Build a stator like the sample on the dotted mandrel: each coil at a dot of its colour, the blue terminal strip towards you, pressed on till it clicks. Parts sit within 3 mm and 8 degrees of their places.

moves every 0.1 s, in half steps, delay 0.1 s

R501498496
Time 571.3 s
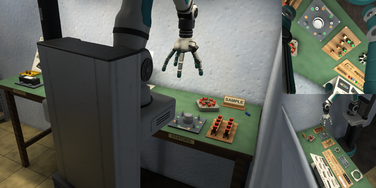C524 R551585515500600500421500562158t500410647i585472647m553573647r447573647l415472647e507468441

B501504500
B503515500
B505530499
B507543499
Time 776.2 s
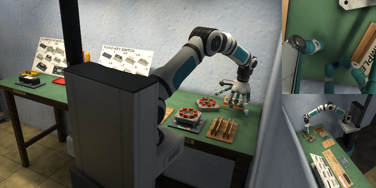C524 R631644543497599512592498538040t500472647i613464629m516523647r484523646l391464633e561544473

R509496518496594501500
R509494518498594501500
R510494516499596503500
R510494518499596504500
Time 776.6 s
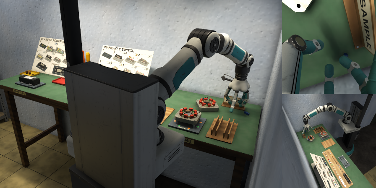C524 R634643547503600509595500469040t500472647i613464629m516523647r484523646l391464633e560546476

R512496517499598504500
R516494516499602504500
R522494507499596504500
R530496496499580503500
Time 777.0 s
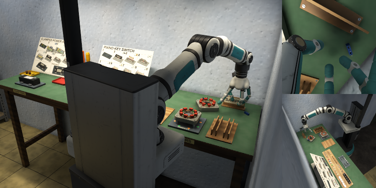C524 R638642551505600504542502409040t500472647i613464629m516523647r484523646l391464633e563554480

R540500482501558502500
R547512466502530499500
R546524463
R529538473500500500500
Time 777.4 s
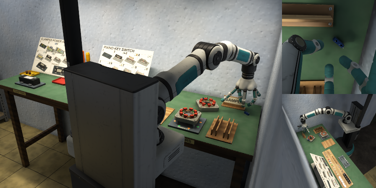C524 R646644546506600503516502401040t500472647i613464629m516523647r484523646l391464633e566559479

R512536487
R502522495
hold
hold
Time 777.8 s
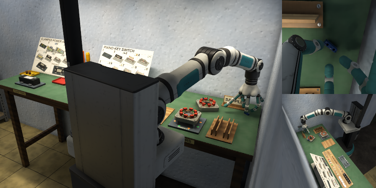C524 R649650544505600503516502401040t500472647i613464629m516523647r484523646l391464633e569564478

hold
hold
R498514501
R498528501500502500500
R499532498
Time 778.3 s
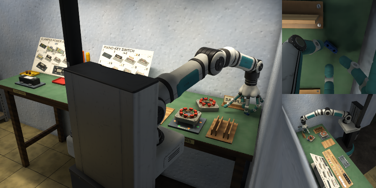C524 R649653544505600503516502401040t500472647i613464629m516523647r484523646l391464633e569565479

R499522498
R499512498
hold
hold
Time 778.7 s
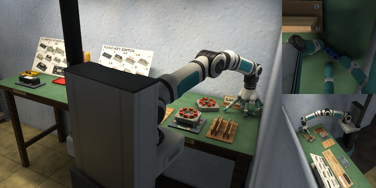C524 R649657544505600503515502401040t500472647i613464629m516523647r484523646l391464633e570568479

Rt500502500m499498500r500499501
Rt500506500m497496500r502496501
Rm497496500r502496500
Rt500506500m497496500r503495500
Rt500501500m500499500r504495500
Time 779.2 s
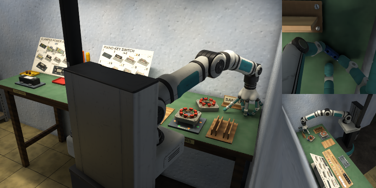C524 R649657544505600503515502401032t500477647i613464629m514520647r486519647l391464633e570568479

Rt500502499m499498499r501499499
Rt500505497i497501503m497495497r502498498l498500498
Rt500509495i494502505m495492496r503496496l501501501
Rt500509496m495492496l504502503
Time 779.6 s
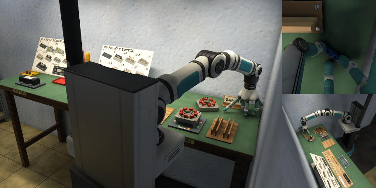C524 R649657544505600503515502401028t500478646i611464631m514520647r488516645l392465634e570568479

Ri494502505l505502504
Ri494502505l504501503
Ri494502505m496491496l502500501
Ri494502504l501500500
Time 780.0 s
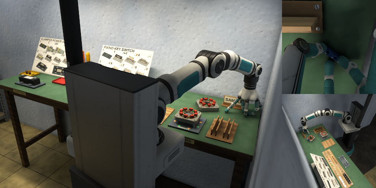C524 R649657544505600503515502401025t500479646i605466636m513521647r490514643l400468640e570568479

R499494496i494502504
R499474496i494502504
R497448499i493502504
R495424498
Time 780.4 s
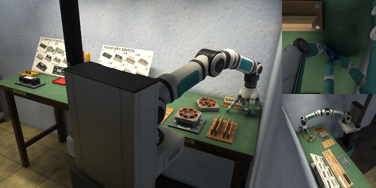C524 R649653544505600503515502401025t500479646i598469641m513520647r490513643l405469643e570566479

R490414495500498500500
R472430487500492500500t500507497i496501502m496490496
R447454476500488500500
R425476469498486501500
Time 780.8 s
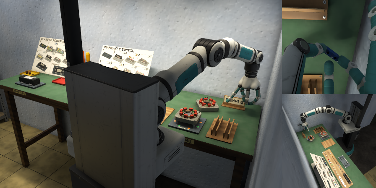C524 R645639543506600503519502402025t500479646i592470644m513521647r490513643l405469643e566556477

R413490465498482501500i497501501
R406496461500480500500
R403496458500478500500
R400496457498478501500
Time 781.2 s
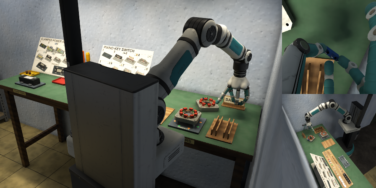C524 R626636535506600504532502405025t500479646i589471645m513521647r490513643l405469643e555535470

R400498457498480501500
R402498456499480503500
R401498459499478503500
R401498459500478500500
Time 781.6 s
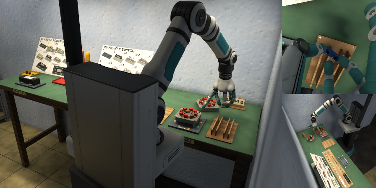C524 R605636526505600504547501412025t500479646i589471645m513521647r490513643l405469643e542521463

R401498459500478500500
R402496456498480501500
R403496458498480501500
R403498458501478502500
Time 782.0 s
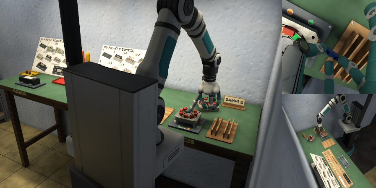C524 R583636517505600505560500420025t500479646i589471645m513521647r490513643l405469643e529512454

R403498458501478502500
R407498459498480501500
R415498462498482501500
R438506473501486502500
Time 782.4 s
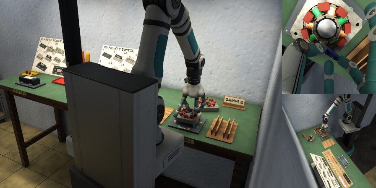C524 R560636508505600505573500432025t500479646i589471645m513521647r490513643l405469643e515505442

R465514485501492502500
R487514492
Rt500506497m496489495
hold
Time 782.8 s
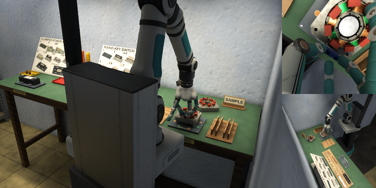C524 R556638506504600505576500435025t500479646i589471645m513521647r490513643l405469643e514505441

hold
R499500498496498499500
R500502500491498499500
R500504500490498497500
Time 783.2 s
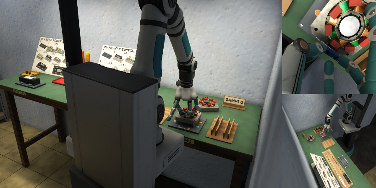C524 R556639506504600502576498435025t500479646i589471645m514520647r490513643l405469643e515505442

R500504500490498497500
R499506498497498497500
R499512498505498496500
R499510496508500497500
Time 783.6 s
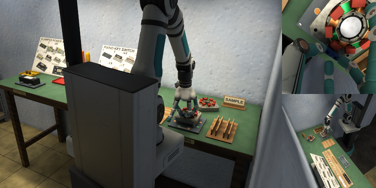C524 R556640506507600499577494436025t500479646i589471645m514520647r490513643l405469643e515506444

R501506496508500497500
R501504497507500495500
R501504497505500496500
R501502497504500499500
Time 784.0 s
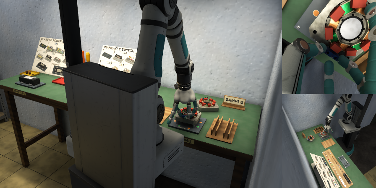C524 R555642506509599504577495436025t500479646i589471645m514520647r490513643l405469643e515505443

R501502497504500499500
R499504498506500498500
hold
R501504497503500497500
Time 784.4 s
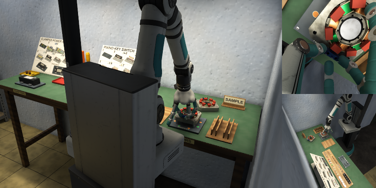C524 R555642506511599507577497436025t500480646i589471645m514521647r490513643l405469643e514505442

R502504499503500497500
R502504499506500498500
R501504497506500498500t500504498
hold
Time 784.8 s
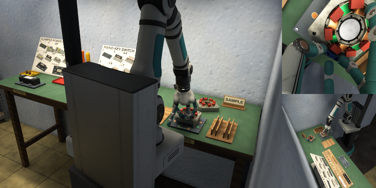C524 R556642507512599511577497436025t500480645i589471645m514521647r490513643l405469643e514505441

R501506497503500497500
R502506499503500497500t500504499m494488494
R502504499504500499500
R501502497504500499500
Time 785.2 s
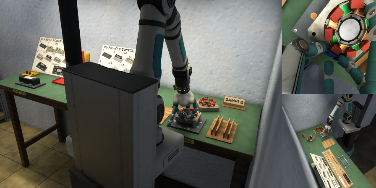C524 R556643507514598513577497436025t500478646i589471645m513519646r490513643l405469643e513505441

R499500496506500498500t500507497m495491495
hold
hold
hold
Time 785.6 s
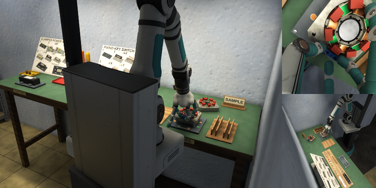C524 R556643507515598516577499436025t500478647i589471645m513519646r490513643l405469643e513505440

Rt500504499m498495498l498499499
Rt500499500m500499500l499500500
Rm501500500r500501500
Rm500500499r499501500
Rt500499500m500500499r499502500
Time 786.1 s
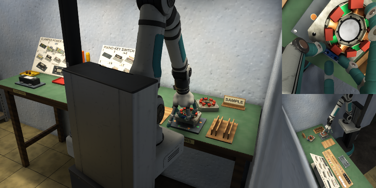C524 R555643507515598516577499436027t500477647i589471645m514521647r490514643l405469643e513505440

R501500497t500498500i502499499m500501499r498502500l498499499
Rt500495500i504499498m502502500r498503501l496498497
Rt500495500
Rt500495501
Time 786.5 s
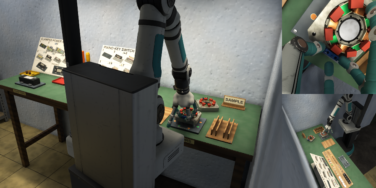C524 R556643506515598516577499436031t500475646i591471644m515522646r488516643l404469643e513505440

Rm500499500l499500500
R501490497501506504500t500497501m499499500l499500500
R503472497506516511500
R512466492508518512500t500501500i508497495r498502501l494498496
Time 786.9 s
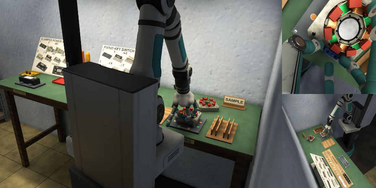C524 R556642506513598516575501433035t500471647i592470643m516522646r488517644l401468641e513504439

R528478482505510509500i514495491r497503502
R531494479501504504500i515495490m501500500r497504502l488496491
R523506486i512496491
R510514492i507498494l494498495
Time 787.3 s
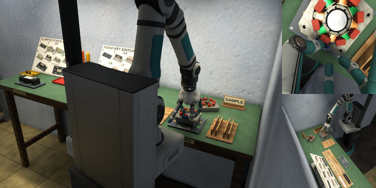C524 R560639503509598518569507428036t500472647i605466635m515522646r485520646l396466637e512504435

R505516496i505498496l496499497
R501516497r499501501l496499497
R501520496i502499498
R501522496l496499496
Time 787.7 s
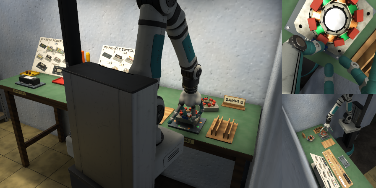C524 R561640503509598519569508428036t500474645i612463630m516522646r485521646l391464633e513504437

hold
hold
Rt500496503l496499496
hold
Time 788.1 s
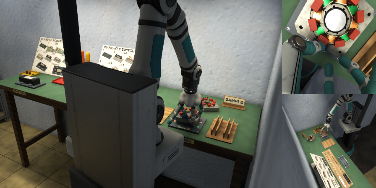C524 R561641504509598520569509428036t500475645i612463629m516522646r484522647l391465633e514504437

R502510493t500495504l496499496
R502494493
R493486498t500495504
R480486509
R475494513t500501499
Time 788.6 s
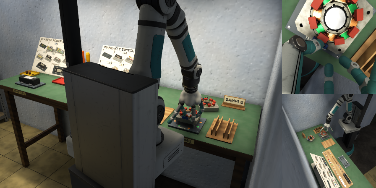C524 R561639503509598519569508428039t500471648i612463629m516522646r484522647l390465632e512504436

R477508512t500503498i501500500
R484518508
R494526502
R499522498
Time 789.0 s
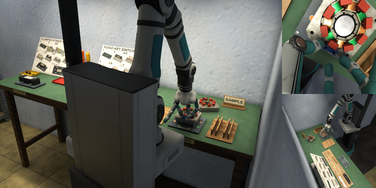C524 R556641506510598518569506428038t500472647i614463628m516522646r484522647l390465632e512504437

hold
hold
hold
Rt500505500m498498501r502497500l497499497
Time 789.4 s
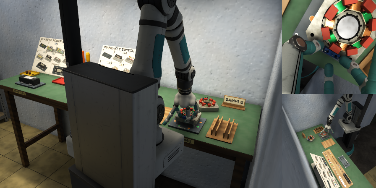C524 R556644506510598518569506428038t500473647i613463629m516522646r484522647l390465632e514505439

Rt500506500m497497501r503496500
Rt500506499m497496500
Rt500501500m496495500r504495500
Rt500504498m498497498r501498499
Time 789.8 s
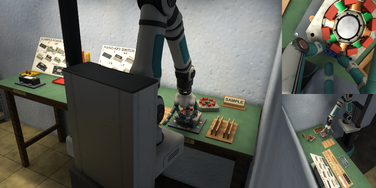C524 R555643506510598518569507428031t500477647i613463629m514520647r487518647l390465632e513505439

Rt500507497i498501502m497495497r502497498l499499499
Rt500510496i494502505m496494496r503496497l502501502
Rt500508496i493502506m497495497r502498498l505501504
Rt500508497i494502505m496494497r502498499l507502505
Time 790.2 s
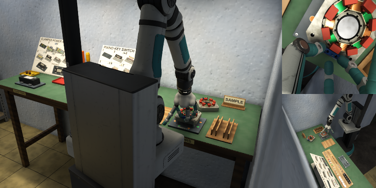C524 R555644506510598518569507428026t500478647i610465632m513520647r489514645l391465633e513505439

Ri494502505m496493496r501499499l507502505
Rt500508496i494502505m496492496l506502504
Rt500509496i494502504r501499499l506502504
Ri494502504l506502504
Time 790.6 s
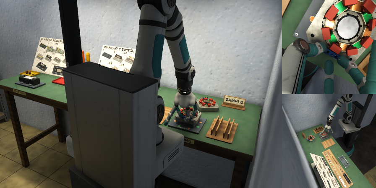C524 R555644506510598518569507428025t500479647i602467638m513520647r491513644l400467639e513505439

R501498497i496501502m495491496r501499500l507502504
R501494497i495502503
R501492497i495502503l504501502
Ri494502503l504501502
